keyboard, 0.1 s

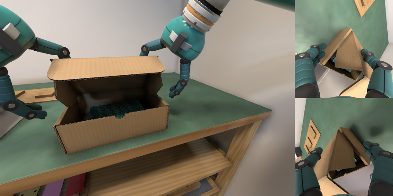R 26 82 313, -42 80 43, 78 56 -29, 107, tips 0 -64 145, 12 57 148, -12 63 146. L -192 84 228, 6 81 58, 40 -55 74, 89, tips 0 52 146, 12 -51 147, -12 -56 146. Base. Head -20 25. Camera 1060, 0 42 91, 100 0 0

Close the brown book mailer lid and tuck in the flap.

R> a4 r7 w3 q3 l2 z19 thumb 0 4 1 index 0 2 -1 L> a2 r2 s3 k4 e1 z2 thumb 0 1 -1
